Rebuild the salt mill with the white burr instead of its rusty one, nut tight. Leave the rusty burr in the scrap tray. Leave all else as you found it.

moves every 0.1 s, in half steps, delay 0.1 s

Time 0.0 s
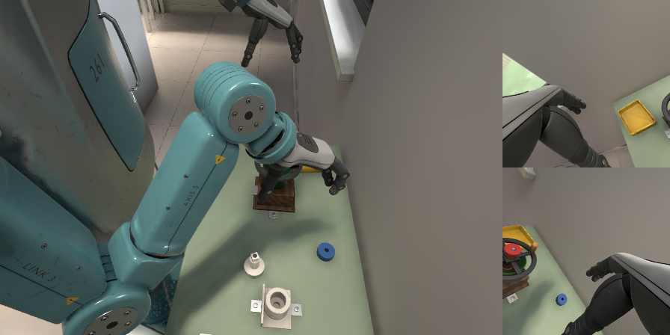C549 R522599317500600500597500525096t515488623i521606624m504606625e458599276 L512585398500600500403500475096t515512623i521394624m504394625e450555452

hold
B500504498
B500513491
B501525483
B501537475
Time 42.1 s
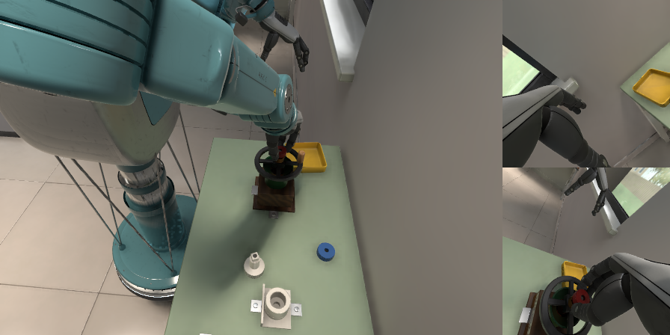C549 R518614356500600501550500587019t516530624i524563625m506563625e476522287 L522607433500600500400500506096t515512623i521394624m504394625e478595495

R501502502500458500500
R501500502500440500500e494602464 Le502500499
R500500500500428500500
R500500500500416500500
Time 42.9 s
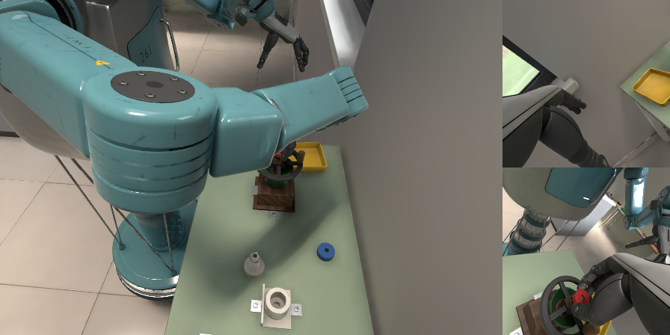C549 R518614356499600501442499582019t516530624i524563625m507564625e486546292 L522607433500600500400500506096t515512623i521394624m504394625e478595495

R500500500499390498500e553504583
R500500500499392498500
R500500500499392498500e538486580
R500500500499390498500
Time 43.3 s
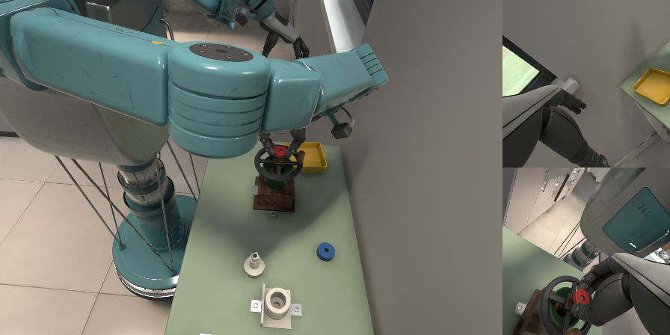C549 R518614356500600501401499516019t515530624i524563625m507564625e495547308 L522607433500600500400500506096t515512623i521394624m504394625e478595495

R500500500499390498500e522482563
R500500500497394499500
R500500500497398499500
R500500500499416498500e505484520
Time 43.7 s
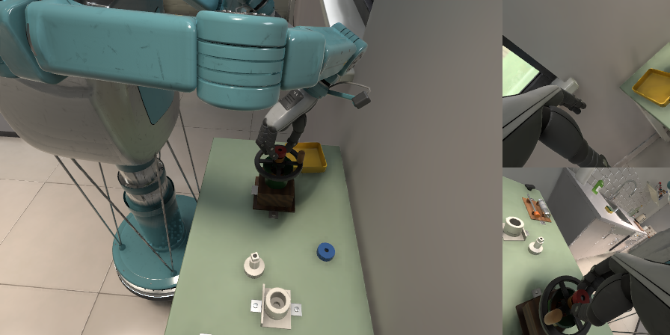C549 R518614356499600500418499443019t516530624i524563625m507564625e499544319 L522607433500600500400500506096t515512623i521394624m504394625e478595495

R500500500499442498500
R499498498499468498500
R499496498499486498500
R500494500
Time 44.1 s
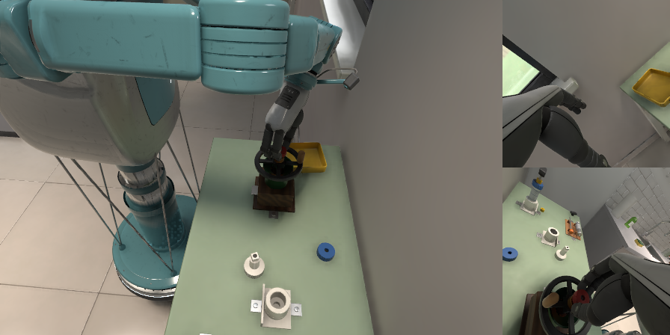C549 R518614356500600500438500422019t515530624i524563625m507564625e499542321 L522607433500600500400500506096t515512623i521394624m504394625e478595495

R500492500500500500500
R500490500
hold
hold
Rt499513496i499495498m499493497
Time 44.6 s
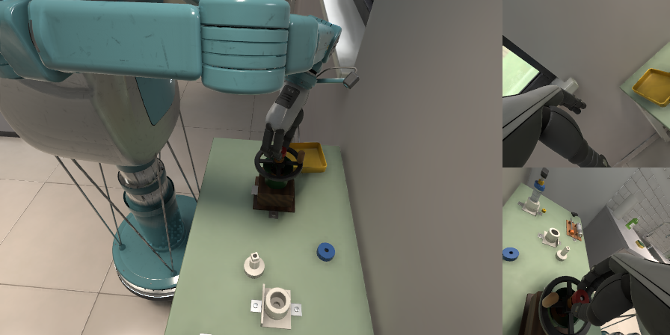C549 R518613356500600500438500422019t515530624i524563625m507565625e499542321 L522607433500600500400500506096t515512623i521394624m504394625e478595495

Rt500504499i500498499m500498499
Rt500499500i500501500m500501500
Rt500499500i500501500m501501500
Rt500498500i500502500m500502500
Rt500498500i500503500m500502500
